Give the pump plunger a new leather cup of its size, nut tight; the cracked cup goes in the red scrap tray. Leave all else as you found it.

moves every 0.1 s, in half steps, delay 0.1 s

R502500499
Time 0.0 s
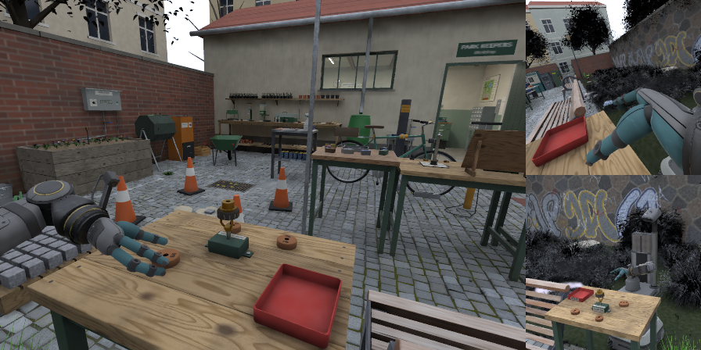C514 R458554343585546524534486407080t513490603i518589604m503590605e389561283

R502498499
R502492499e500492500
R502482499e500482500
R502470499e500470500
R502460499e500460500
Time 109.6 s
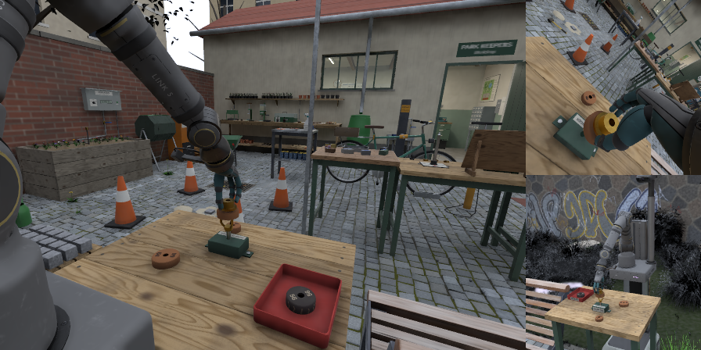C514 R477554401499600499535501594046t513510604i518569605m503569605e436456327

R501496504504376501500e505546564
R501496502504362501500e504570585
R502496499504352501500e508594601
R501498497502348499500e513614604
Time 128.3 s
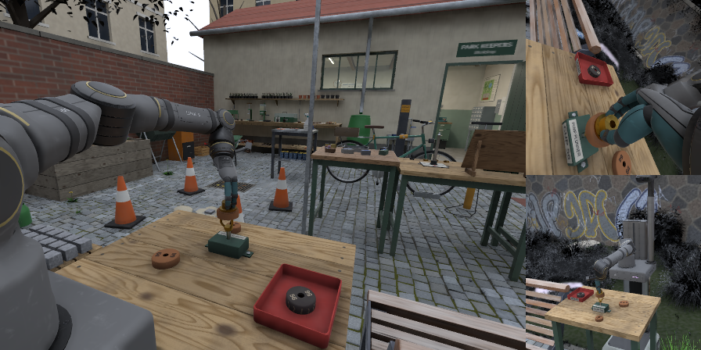C514 R478554401500600500523500403022t510521604i519554605m504558605e432500358

hold
R493498498501486502500
R493498498501468502500
R491498499500458500500e452478491
R493498498500460500500
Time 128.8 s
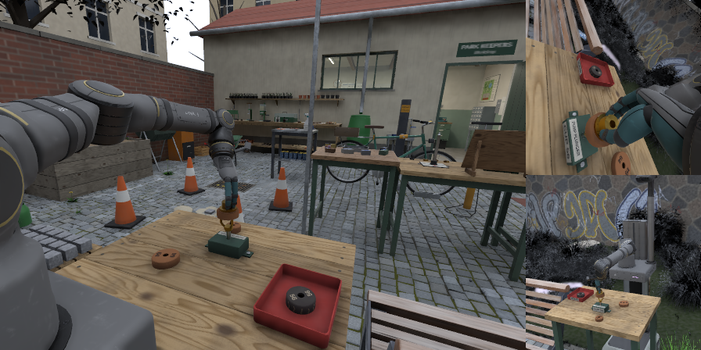C514 R478554401499600500528500404022t512521604i519554605m504558605e430500357

R493498498500472500500
hold
hold
Ri498485495
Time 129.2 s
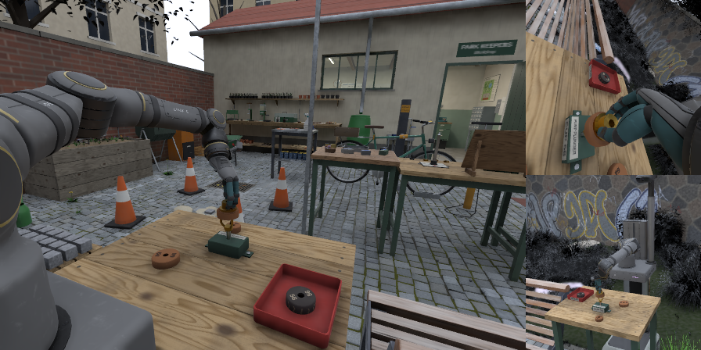C514 R478554401500600500545500411022t516522604i518555605m504557605e424497356

hold
hold
R499498498500500500500
Rt502522493
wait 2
R497498499t502514496i499491497m500494498
R496498499501500502500t501503500i500499500m500499500
Rt500499500i500501500m500501500
Rt500499500i500501500m500502500
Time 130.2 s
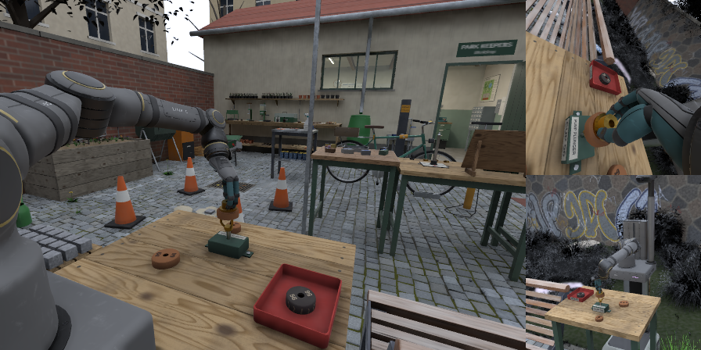C514 R478554401500600500545500411024t515520605i518556606m503558606e424497356

Rt500498500i500501500m500502500
Rt500498500i500502500m500502500
Rt499493500i499507500m500507500
Rt498491500i499512499m500509500
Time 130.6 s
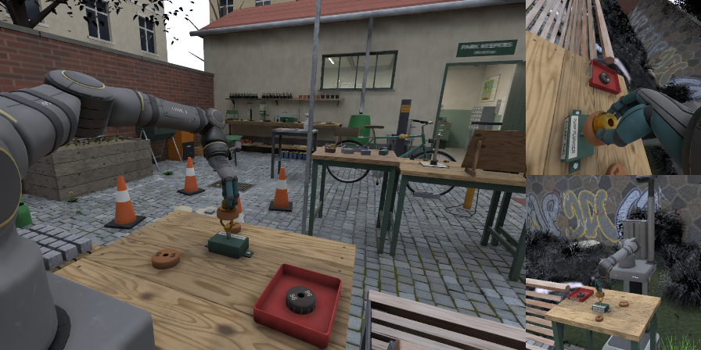C514 R477554401499600500545500411029t516518605i518560606m503560606e424497356

hold
Rt498496500i500505500
R502498499i500499500
R502490499t499494500i500504500m500506500
